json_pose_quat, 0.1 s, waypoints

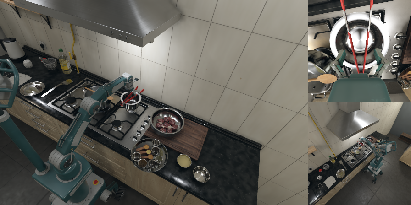R 709 -61 1061, 26 -2 -97, -9 -100 0, 66. Base. Camera -222 -668 2038, 67 28 -69, 46 -88 9
{"arm": {"position": [0.709, -0.061, 1.061], "rotation": [0.007, 0.991, -0.045, 0.130], "gripper": 0.066}, "base": [0.000, 0.000, 0.000]}

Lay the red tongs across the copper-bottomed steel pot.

{"arm": {"position": [0.703, -0.060, 1.083], "rotation": [0.006, 0.990, -0.044, 0.130]}, "base": [0.000, 0.001, 0.000]}
